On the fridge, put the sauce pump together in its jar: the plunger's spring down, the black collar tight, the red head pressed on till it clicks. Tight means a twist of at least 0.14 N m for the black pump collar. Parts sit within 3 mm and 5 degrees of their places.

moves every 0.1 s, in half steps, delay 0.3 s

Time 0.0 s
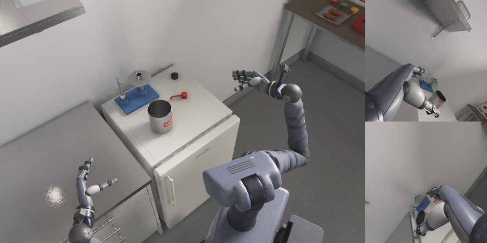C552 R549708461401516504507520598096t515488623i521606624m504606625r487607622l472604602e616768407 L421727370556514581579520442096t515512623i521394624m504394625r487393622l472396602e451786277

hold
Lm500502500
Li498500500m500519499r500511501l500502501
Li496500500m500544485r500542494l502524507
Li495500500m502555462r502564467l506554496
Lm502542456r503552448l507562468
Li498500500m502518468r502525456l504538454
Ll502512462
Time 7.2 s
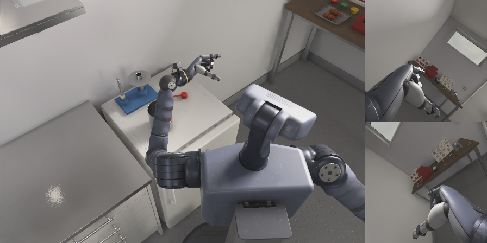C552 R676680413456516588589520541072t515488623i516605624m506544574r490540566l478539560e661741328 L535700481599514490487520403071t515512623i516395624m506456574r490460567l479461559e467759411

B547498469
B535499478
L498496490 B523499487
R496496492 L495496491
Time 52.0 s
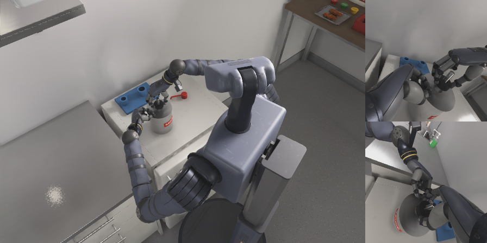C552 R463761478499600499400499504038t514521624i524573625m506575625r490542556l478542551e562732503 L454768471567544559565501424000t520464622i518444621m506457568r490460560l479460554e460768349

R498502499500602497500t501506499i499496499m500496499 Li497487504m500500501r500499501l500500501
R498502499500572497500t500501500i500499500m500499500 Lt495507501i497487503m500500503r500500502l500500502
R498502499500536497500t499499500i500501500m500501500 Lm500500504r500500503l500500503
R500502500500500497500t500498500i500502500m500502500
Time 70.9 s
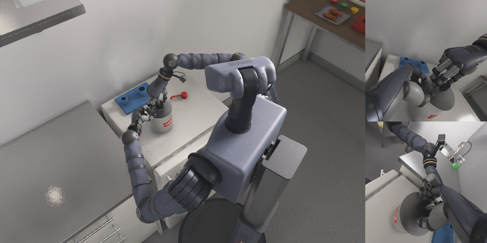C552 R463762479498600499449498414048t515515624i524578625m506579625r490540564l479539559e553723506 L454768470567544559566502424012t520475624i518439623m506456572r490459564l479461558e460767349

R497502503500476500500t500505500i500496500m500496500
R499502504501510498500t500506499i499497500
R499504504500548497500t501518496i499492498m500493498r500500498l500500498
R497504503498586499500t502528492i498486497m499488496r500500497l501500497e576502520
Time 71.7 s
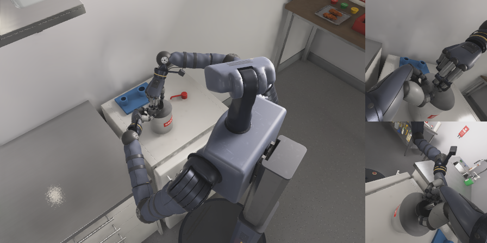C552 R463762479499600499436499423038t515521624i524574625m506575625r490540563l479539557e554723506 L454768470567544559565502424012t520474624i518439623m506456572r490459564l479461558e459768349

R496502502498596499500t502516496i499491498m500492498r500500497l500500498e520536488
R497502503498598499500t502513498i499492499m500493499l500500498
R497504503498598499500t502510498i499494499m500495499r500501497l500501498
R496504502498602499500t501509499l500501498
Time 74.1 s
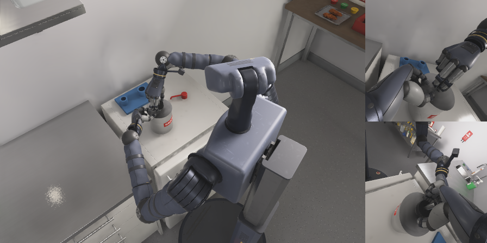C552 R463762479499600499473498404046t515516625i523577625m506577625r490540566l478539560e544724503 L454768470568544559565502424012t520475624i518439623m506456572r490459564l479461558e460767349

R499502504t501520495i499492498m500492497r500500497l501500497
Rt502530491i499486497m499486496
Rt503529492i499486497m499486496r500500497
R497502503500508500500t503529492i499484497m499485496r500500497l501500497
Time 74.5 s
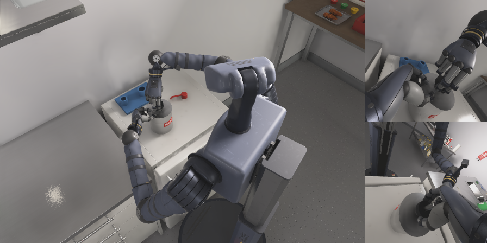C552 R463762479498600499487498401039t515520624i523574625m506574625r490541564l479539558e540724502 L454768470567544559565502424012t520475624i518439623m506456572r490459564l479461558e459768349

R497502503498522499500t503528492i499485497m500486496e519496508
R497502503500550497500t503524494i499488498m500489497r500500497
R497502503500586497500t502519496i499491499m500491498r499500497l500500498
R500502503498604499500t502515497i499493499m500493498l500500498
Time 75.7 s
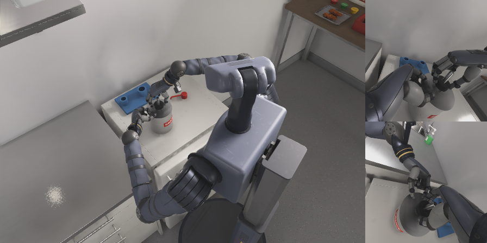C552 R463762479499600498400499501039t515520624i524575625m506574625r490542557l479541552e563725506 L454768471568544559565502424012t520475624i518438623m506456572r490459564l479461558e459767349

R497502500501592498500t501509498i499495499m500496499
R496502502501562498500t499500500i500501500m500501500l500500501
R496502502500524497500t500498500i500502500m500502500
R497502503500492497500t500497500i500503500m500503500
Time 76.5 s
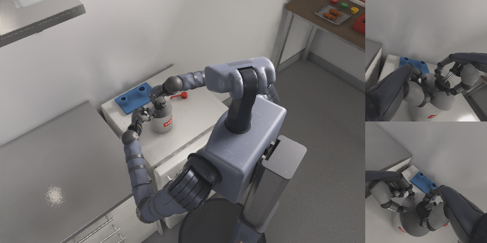C552 R463762479499600499424500565045t514517624i524577625m506577625r490543556l478541552e552733501 L454768470568544559565502424012t520475624i518438623m506456572r490459564l479461558e459768349

R498502506499400502500r500499503l501498503
R497502507499406502500t501499500r500499506l501498504
R496502505500408503500l501499505
R496502505500406503500
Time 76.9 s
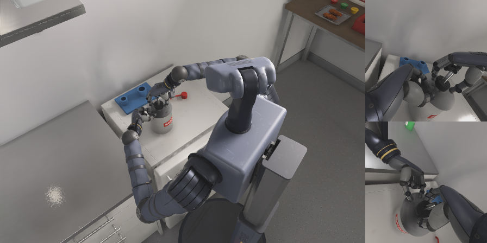C552 R463762479499600499400499496047t514515624i524578625m506578625r490541559l478540553e563724506 L454768470567544559566502424012t520475624i518438623m506456572r490459564l479461558e459768349

R496502505500404500500r500500502l500501503
R496502505500398500500r500500502l500500502
R495502503500392500500
R495502503499404502500t500505500i500495500m500496500r500499502
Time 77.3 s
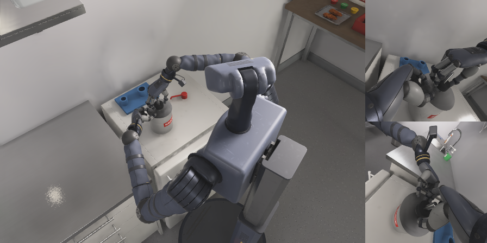C552 R463762479499600499432499427048t515515624i524578625m506578625r490541564l479539559e557723506 L454768471567544559566502424012t520475624i518438623m506456572r490459564l479461558e459768349

R496502502500434500500
R497502503500466500500t500505500m500496500
R499502504500488500500t500504500i500499500m500499500
Rt501516497i499493499m500494499r500501498l500501498
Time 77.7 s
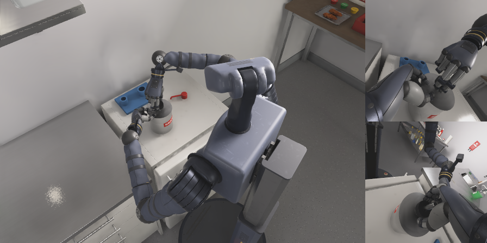C552 R463762479499600498481498402042t515518624i524575625m506575625r491540566l479539559e541723503 L454768471568544559565502424012t520475624i518438623m506456572r490459564l479461558e459768349

R499502504501500498500t502527493i499487498m499489497r500500497l501500497
Rt502529492i499485497m499487496l501501497
R497502503500504500500t502530491i498483496m500485495r500500497l501501498e505494504
R497502503500514500500i498482496m500485495r500500497l500500498
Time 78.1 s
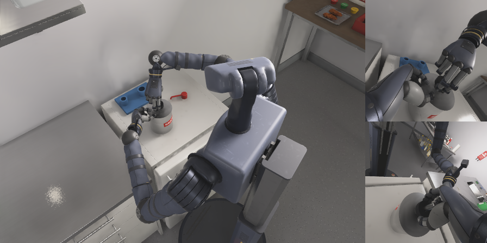C552 R463762479499600498487498401038t515521624i524575625m506574625r491540565l479540558e540722503 L454768471567544559565502424012t520475624i518438623m506456572r490459564l479461558e459768349

R499502504500530500500t503530491i498483496l500500498
R499504504498548499500r499500497l500500498
R499504504498558499500
R499502504498562499500r500501497l500501498
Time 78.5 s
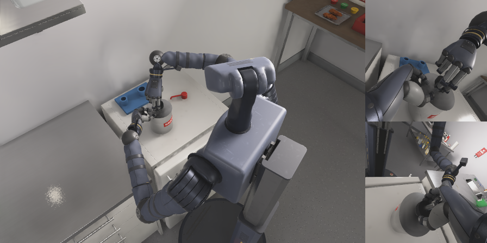C552 R463762479499600499476498403037t514521624i524573625m506573625r491540561l479540555e543722504 L454768470567544559565502424012t520474624i518438623m506456572r490459564l479461558e459768349

R497504503498562499500
R497504503498562499500e548492510
R499504504500562500500r500501498l500501498
R499504504500562500500
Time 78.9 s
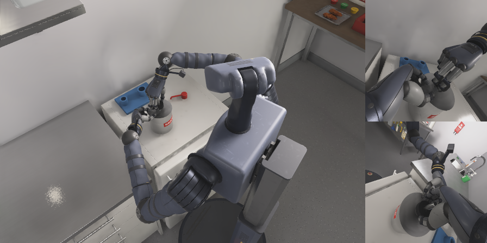C552 R463762479499600499437498422037t514521624i524573625m506573625r490541558l479541553e554723506 L454768471567544559565502424012t520475624i518438623m506456572r490459564l479461558e460768349

R499504504498562499500
R497504503498562499500t505530491r499502499
R497504503498562499500
R499504504498562499500
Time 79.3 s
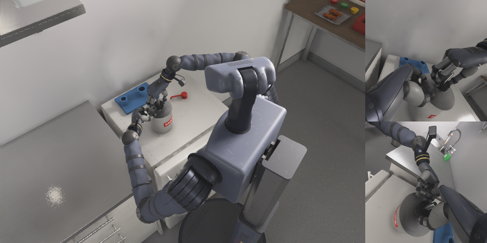C552 R463762479499600499407498463037t513521624i524573625m506573625r490541556l478542551e562722507 L454768470567544559565502424012t520475624i518438624m506456572r490459564l479461558e460767349

R499504504498548499500
R499502504500526500500t509530491i497483496
hold
Rt511530491
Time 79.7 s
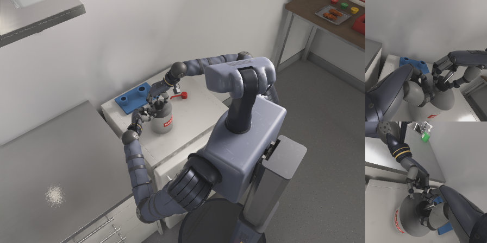C552 R463762479498600498400498497037t511521624i525573625m506574625r490543556l478542551e563723507 L454768470568544559565502424012t520475624i518438624m506456572r490459564l479461558e460767349

hold
R498502506500506497500
R499504504500516497500
R497504503498524499500t512531490
R497502503498528499500
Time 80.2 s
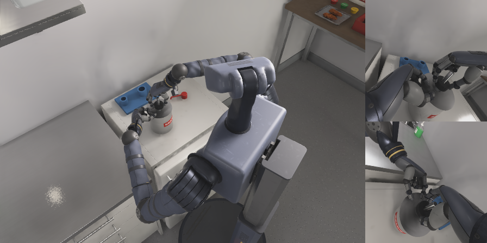C552 R463762479498600499400499502037t512521624i525573625m506573625r490543556l478542551e563723507 L454768471568544559565502424012t520475624i518438624m506456572r490459564l479461558e460767349

R497502503500524500500
R497502503500518500500
R497502503498512499500t514531490
R497502503500498500500 L497502503500500500500
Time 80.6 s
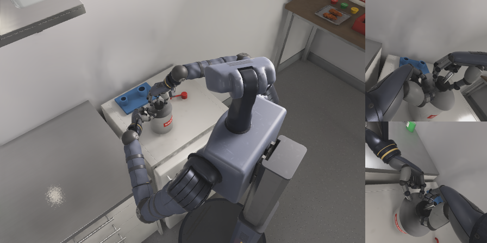C552 R463762479498600499402499518036t511521624i525573625m506573625r490543556l478542551e562724506 L454768471568544559565502424014t520475624i518435624m506456572r490459564l479461558e459767349

hold
hold
Ri497482495m500488496 Li499498500
hold
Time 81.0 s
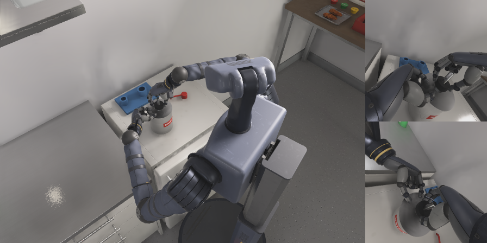C552 R463762479498600499402498519037t515521624i525573625m506572624r490543556l478542551e562724506 L454767471568543560565502424017t518476624i516431625m506456572r490459564l479461558e460768349

Rt505523494i497487497m500491498
Rt502507499i499496499m500497499
Rt500499500i500501500m500501500
Rt500498500i501502500m500502500
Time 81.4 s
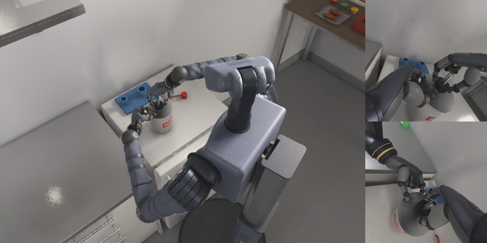C552 R463762479498600499402499519040t517519624i524575625m506573625r490543556l478542551e562724506 L454767471568543560565502424018t518476624i516430625m506456572r490459564l479461558e460768349

Rt501497500i500503500m500503500
Rt501496500i500504500m500504500
Rt499492500i500507500m500508500r500499502l500499501
Rt498494500i500505500m500506500r500498506l501498505
Rt498497500r500498505l500498504
Ri499500500r500497505l501498506 L498506499
R499498502t499496500i499504500m500505501r500498503 L498504499
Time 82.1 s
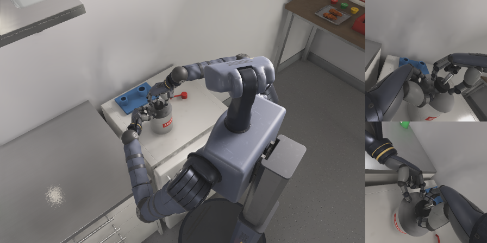C552 R463762479498600499402499519052t517513624i524581625m506579625r490542557l478541551e562725506 L454767471568543560565502424018t518476624i516430625m506456572r490459564l479461558e460767349

R498490506499502502500t499495500i500505500m500506501r500499503l501500504 L495494496
R496482515497506503500m500505500l500500502 L492482488
R495478535493512505500t500498500i500502500r500501502 L484468475
R499480553491516508500 L481464459t499502500i499498500m500500502r500500502l500500502
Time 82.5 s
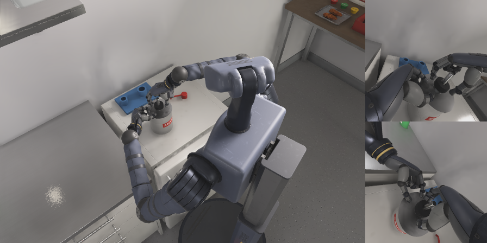C552 R463762479498600499402499520059t515510625i524584625m506584625r490539563l479539558e562724506 L454767471568543559565502424018t517476624i516430625m506456572r490459564l479461558e459767349

R505496568487522513500 L480478445
R512516574485526516500 L480496438i500499500
R518528571486530517500r500500501 L482506437
R520534565486530517500 L482512437
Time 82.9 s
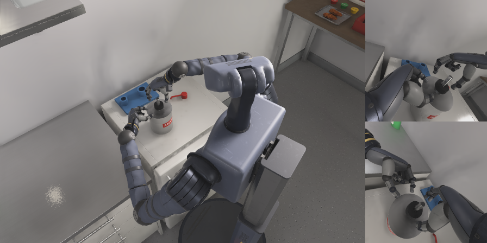C552 R462758488493600494404495529065t515506625i524587625m506587625r490540565l478539559e567723507 L450761465567544560566502424021t515478624i515428625m506456573r490459565l479461559e456766343

R520536558483530517500 L482514437
R521538553483530517500 L482510439
R522538549485530516500 L486506453
R525538548485530516500 L491502470
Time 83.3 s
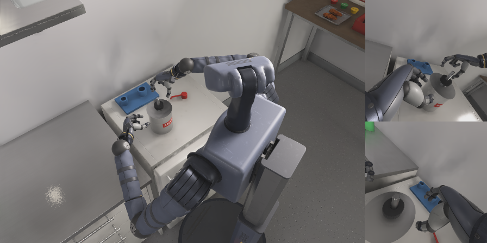C552 R465764502479597486414488550065t515506625i524587625m506587625r490540566l478539559e578724505 L446763451567544560566502425022t515479624i515427625m506456574r490459566l479461560e456766330

R528540545485530516500
R529542544486530517500 L500500497
R529540541486530517500e531510487
R533540539483530517500e530510485
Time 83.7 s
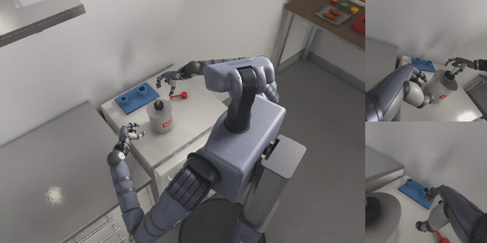C552 R470771513463591481429486569065t515506625i524587625m506587625r490540566l478539559e587727502 L443764442567544560566502424022t515479624i515427625m506456574r490459566l479461560e456765323

R537540537483530517500e532518479
R540542537485530516500
R542542534485530516500
R548540533485530516500
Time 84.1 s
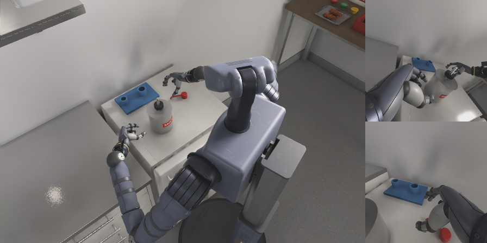C552 R476780521448583480448487584065t515506625i524587625m506587625r490540566l478539559e594729499 L443764442568544559565502424022t515479624i515427625m506456574r490459566l479461560e456765323

R559540529485530516500
R566538523485528516500
R574530513486526514500
R570518505490522512500
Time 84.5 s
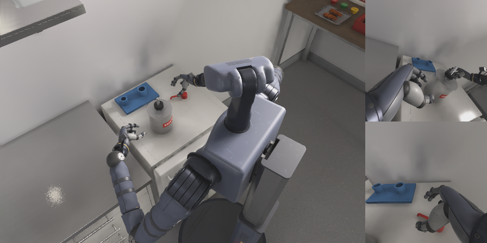C552 R485788529434574484469492595065t515506625i524587625m506587625r490540566l478539559e601735492 L443764442568544559565502424022t515479624i515427625m506456574r490459566l479461560e456765323

R552508499494514508500
R531504497496508505500
R513500497
hold
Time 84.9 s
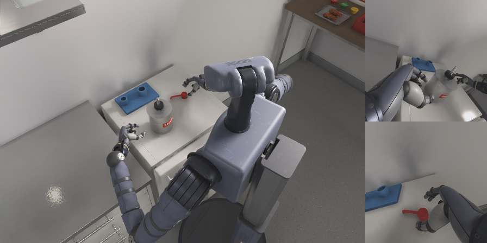C552 R500793532425566490486499599065t515506625i524587625m506587625r490540566l478539559e611739483 L443764442568544559565502424022t515479624i515427625m506456574r490459566l479461560e456765323

hold
hold
hold
hold
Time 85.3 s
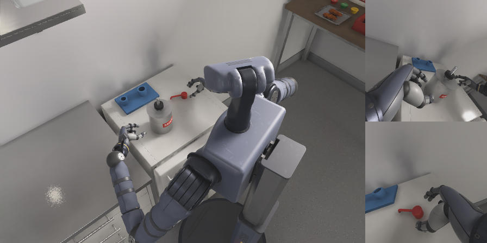C552 R503793531424564491488500599065t515506625i524587625m506587625r490540566l478539559e612739481 L443764442568544559565502424022t515479624i515427625m506456574r490459566l479461560e456765323

R500500497
R501500496
R503500497
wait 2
R493504499t500503500i500497500m500497500
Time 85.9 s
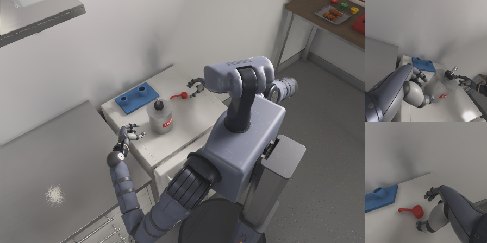C552 R503793531424565491488500599065t515506625i524587625m506587625r490540566l478539559e613739481 L443764442568544559565502424022t515479624i515427625m506456574r490459566l479461560e456765323

R484512500t500505500i500495500m500495500
R474520500i500495500
R469524501t500504500i500495500m500495500
R472524500t500504500i500495500m500495500
R476520498t500504500
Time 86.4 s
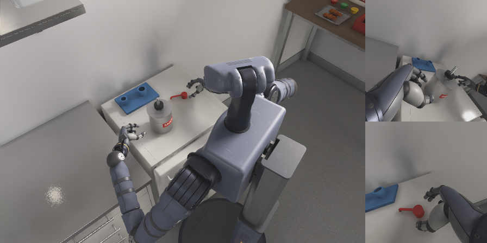C552 R501795531424565491488500599059t515510625i524583625m506584625r490540566l478539559e610742481 L443764442567544559565502424022t515479624i515427625m506456574r490459566l479461560e456765323

R481514498t500499500i500499500m501500500
R488510498t500509499i500495499m500496499r500500499l501500499
R494504501t500502500i500499500m500499500r500501500l501500500
Rt500509499i500496500m500495500r500500499l500500499
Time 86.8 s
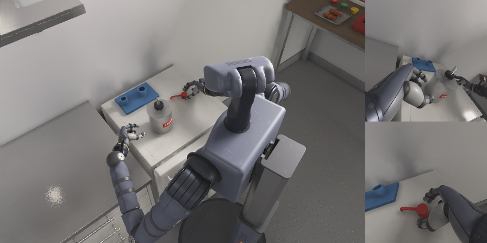C552 R495800531424564491488500599049t515514625i524578625m506579625r490540566l478539559e605747480 L443764442567544559565502424022t515479624i515427625m506456574r490459566l479461560e456765323

Rt500498500i500502500m500501500r500500501l500500501
Rt500503500i500497500m500497500
Rt500509500i500489500m500490500
Rt500511500
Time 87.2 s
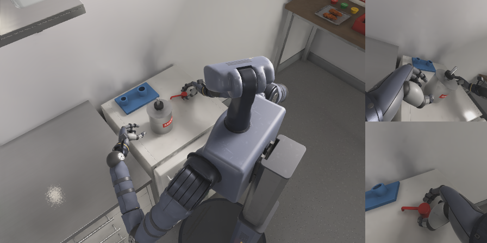C552 R494801531424565491488500599040t515520624i524575625m506575625r490540566l479539559e604748480 L443764442568544559565502424022t515479624i515427625m506456574r490459566l479461560e456765323

Rt500507500i500493500
Rt501513497i499497499m499496498r500500498l500500499
Rt503533487i498488495m499487493r500500497l501500497
Rt506548474i497478491m499478489
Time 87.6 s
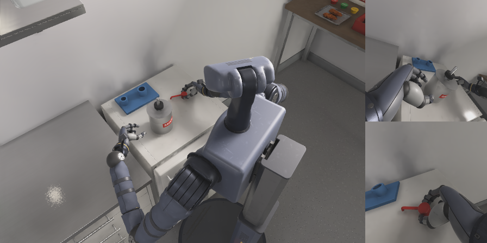C552 R494800531424564491488500599030t515523625i524568626m507569626r490540567l479539560e604748480 L443764442568544559565502424022t515479624i515427625m506456574r490459566l479461560e456765323

Rt506547475i497476491m499476489r500500497l501501497
Rt505547475i497473490m499473488r500500497l501500497
Rt505546475r500500497
Rt505546474r500500497l500500498
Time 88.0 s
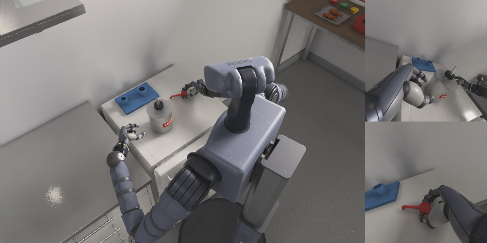C552 R494800531424565491488500599027t516528624i523569625m506570625r490540563l479539557e604748480 L443764442568544559565502424022t515479624i515427625m506456574r490459566l479461560e456765323

Ri496475490r500500497l500500498
Rt505546475i496476491m499475489l500500498
Rt505545476m499476489r500501498l500501498
R498492499t504544477i496477492m499476490r500501498
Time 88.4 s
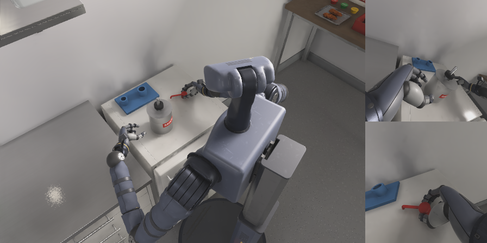C552 R494800531424565491488500599026t516527624i525567625m506570624r490540560l479539554e604748480 L443764442568544559565502424022t515479624i515427625m506456574r490459566l479461560e456765323

R498480499t504543478
R497460495500498500500m500477490r500501499l500501499e509470520
R492444488500496500500t504542479
R480430474500492500500r499501499l500501499
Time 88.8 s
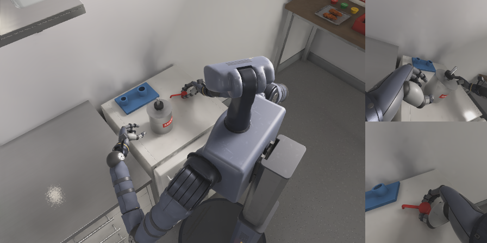C552 R493799531424565491488500599026t516527624i524568625m505570625r490540557l479540552e604747481 L443764442568544559565502424022t515479624i515427625m506456574r490459566l479461560e456765323

R471422459500488500500
R465418448500486500500
R460422442500486500500t503541480i497478492m499478491r500502499
R458426438500484500500
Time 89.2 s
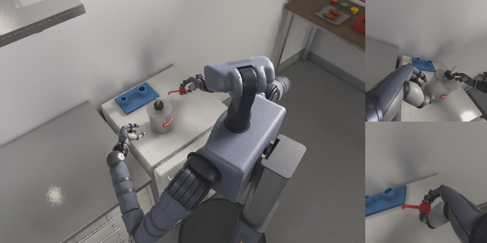C552 R490785525425565487483500599026t516527624i524568625m506570625r490541556l478541551e606739486 L443764442568544559565502424022t515479624i515427625m506456574r490459566l479461560e456764323

R456428436500482500500e479476529
R455432435500480500500
R454434432500482500500
R454436430499482502500
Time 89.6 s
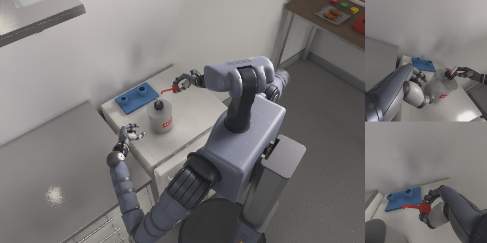C552 R480767510427565478470500596026t515527624i523568625m504570625r490543556l478541551e603734492 L443764442568544559565502424022t515479624i515427625m506456574r490459566l479461560e456765323

R457438429499482502500
R460442432500484500500
R463450437500488500500
R470460448500490500500e454510509
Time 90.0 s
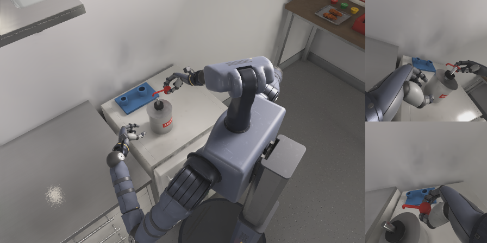C552 R471755497430565469460500592026t515527624i523568625m504570625r490543556l478541551e595735496 L443764442567544559565502424022t515479624i515427625m506456574r490459566l479461560e456765323

R477468456500492500500
R484476462
R489482468499496502500
R496492476
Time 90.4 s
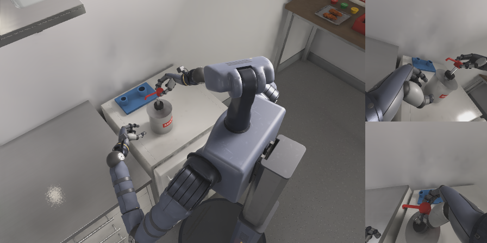C552 R465746485433565464453500588026t515527624i523568625m504570625r490543556l478541551e585737497 L443764442567544559565502424022t515479624i515427625m506456574r490459566l479461560e456765323

R501498483500498500500
Rt502541480
R503500497
hold
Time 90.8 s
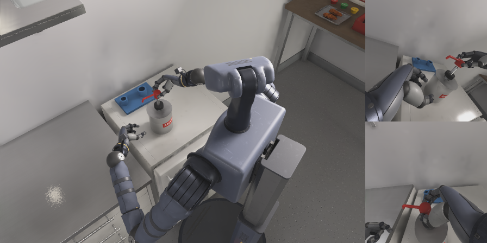C552 R463744479433564463451500587026t515527624i523568625m504569625r490543556l478541551e581740497 L443764442568544559565502424022t515479624i515427625m506456574r490459566l479461560e456765323

hold
R498500496503500497500
R498504493505500497500
R498508493505500497500
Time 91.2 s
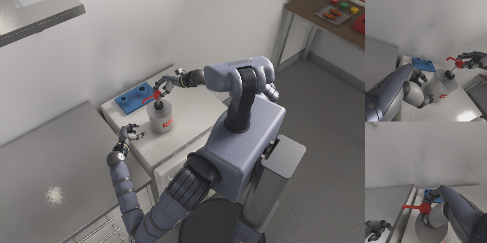C552 R464744479433565463451500587026t514527624i523568625m504570625r490543556l478541551e582740497 L443764442568544559565502424022t515479624i515427625m506456574r490459566l479461560e456765323

R500512497
R500514500
R500516500
R500516500
